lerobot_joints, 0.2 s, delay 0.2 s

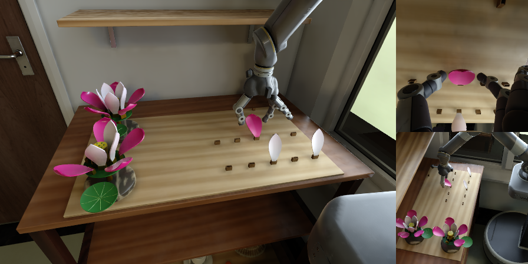R joints -2 45 6 95 -21 45 86, 656 54 71, 5 -2 -100, 9 -100 3, 70, tips 0 -48 176, 30 122 159, 0 46 178, -30 124 157. Torso joints 764. Camera -1 347 488, 81 -10 -57, -11 -99 2
{"j1.pos": -1.7, "j2.pos": 44.6, "j3.pos": 5.7, "j4.pos": 94.7, "j5.pos": -20.5, "j6.pos": 44.9, "j7.pos": 85.6, "grip.pos": 46, "thumb_x.pos": 0.0, "thumb_y.pos": -47.9, "thumb_z.pos": 175.9, "index_x.pos": 30.3, "index_y.pos": 122.3, "index_z.pos": 159.1, "middle_x.pos": 0.0, "middle_y.pos": 45.6, "middle_z.pos": 178.3, "ring_x.pos": -30.3, "ring_y.pos": 124.5, "ring_z.pos": 157.1, "t1.pos": 764.0}

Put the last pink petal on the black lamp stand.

{"j1.pos": -1.7, "j2.pos": 44.6, "j3.pos": 5.7, "j4.pos": 94.7, "j5.pos": -20.5, "j6.pos": 44.9, "j7.pos": 85.6, "grip.pos": 38, "thumb_x.pos": 0.0, "thumb_y.pos": -42.5, "thumb_z.pos": 176.0, "index_x.pos": 30.3, "index_y.pos": 124.5, "index_z.pos": 157.0, "middle_x.pos": 0.0, "middle_y.pos": 38.2, "middle_z.pos": 178.4, "ring_x.pos": -30.3, "ring_y.pos": 124.5, "ring_z.pos": 157.0, "t1.pos": 764.0}
